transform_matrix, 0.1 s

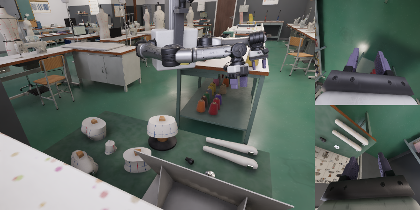R 571 176 305, 30 6 -95, -22 98 0, 52. L 403 422 334, 25 13 -96, -44 -86 -24, 43. Base. Camera 1318 -409 647, -87 18 -46, 22 98 -3
right matrix: -0.930 -0.219 0.297 0.571 -0.210 0.976 0.062 0.176 -0.303 -0.005 -0.953 0.305; gripper: 0.052
left matrix: 0.860 -0.445 0.252 0.403 -0.486 -0.864 0.132 0.422 0.159 -0.236 -0.959 0.334; gripper: 0.043
base: 0.000 0.000 0.000

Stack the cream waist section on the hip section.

right matrix: -0.935 -0.191 0.300 0.578 -0.182 0.982 0.057 0.140 -0.305 -0.001 -0.952 0.296; gripper: 0.055
left matrix: 0.859 -0.446 0.251 0.403 -0.487 -0.863 0.132 0.422 0.158 -0.235 -0.959 0.334
